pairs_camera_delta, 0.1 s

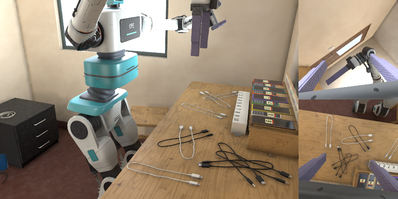R 165 -168 846, 0 93 37, 37 -35 86, 128. L 252 -359 988, 3 15 -99, -44 -89 -15, 128. Base. Camera 557, 0 -93 -37

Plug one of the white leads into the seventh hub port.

R: position x=+0 y=+0 z=+0 | L: position x=+61 y=+3 z=+26 rotation rx=-3.3 ry=-19.6 rz=+24.8
